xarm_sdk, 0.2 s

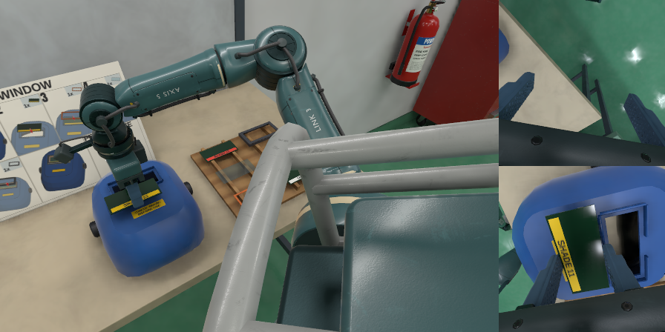R 483 -251 152, 1 0 -100, 78 -62 1, 50. L 399 122 366, 0 0 -100, 0 100 0, 110. Base. Camera 124 83 646, 21 -68 -70, -95 -31 1
right.set_servo_cartesian([483.3, -250.6, 151.8, 179.5, -0.4, 51.4])
right.set_gripper_position(387)
left.set_servo_cartesian([398.6, 121.7, 365.8, -180.0, 0.1, -179.9])
left.set_gripper_position(850)
base.move(0.0, 0.0, 0.0)

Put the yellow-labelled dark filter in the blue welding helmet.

right.set_servo_cartesian([493.1, -266.0, 150.8, 179.4, -0.4, 51.4])
right.set_gripper_position(352)
base.move(0.0, 0.1, 0.0)
